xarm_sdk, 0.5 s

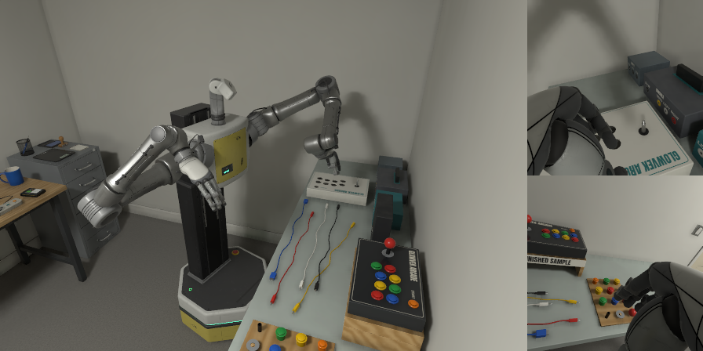R 381 -381 333, 18 18 -97, 94 -33 12, 104, tips 9 -10 133, 25 112 135, 7 113 135, -11 113 131. L 521 312 180, 45 14 -88, 31 -95 0, 12, tips 16 -31 122, 18 -71 124, 7 -47 80, -11 -44 71. Base. Camera 1080 -1024 904, -53 71 -47, 80 60 -1
right.set_servo_cartesian([380.8, -381.1, 333.4, 173.2, -13.0, 72.2])
right.set_gripper_position(850)
right.move_thumb(8.8, -10.0, 133.1)
right.move_index(24.9, 112.3, 134.9)
right.move_middle(6.5, 112.7, 135.3)
right.move_ring(-11.4, 113.1, 131.3)
left.set_servo_cartesian([520.7, 311.6, 180.3, 179.9, -27.9, 18.2])
left.set_gripper_position(99)
left.move_thumb(16.4, -30.6, 122.1)
left.move_index(18.0, -70.9, 123.9)
left.move_middle(6.5, -46.8, 80.3)
left.move_ring(-10.8, -43.5, 71.4)
base.move(0.0, 0.0, 0.0)

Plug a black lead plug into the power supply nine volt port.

right.set_servo_cartesian([381.3, -381.8, 333.0, 173.2, -12.9, 72.2])
right.move_thumb(8.8, -9.9, 133.1)
left.set_servo_cartesian([539.5, 336.6, 167.4, 180.1, -27.4, 19.5])
left.set_gripper_position(201)
left.move_thumb(14.8, -20.9, 122.1)
left.move_index(16.5, -80.8, 123.4)
left.move_middle(6.5, -46.8, 80.7)
left.move_ring(-10.8, -43.5, 71.7)
base.move(0.1, 0.0, 0.0)
